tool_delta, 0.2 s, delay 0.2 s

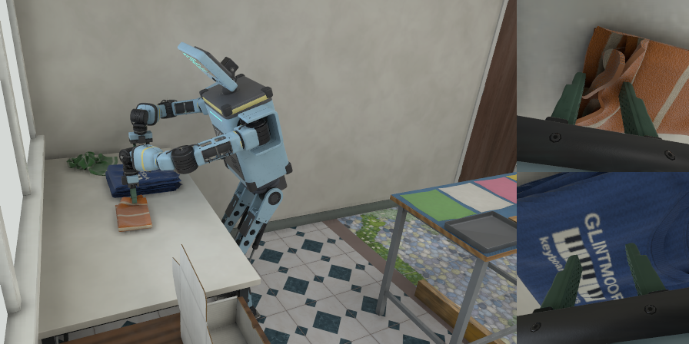R -561 825 2010, 0 100 0, 91 0 41, 50. L -526 926 1707, 7 99 -15, 38 -17 -91, 39. Base. Camera 1769, 2 40 91, 100 -6 0

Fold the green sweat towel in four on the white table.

R500500500 L498484495500500500505
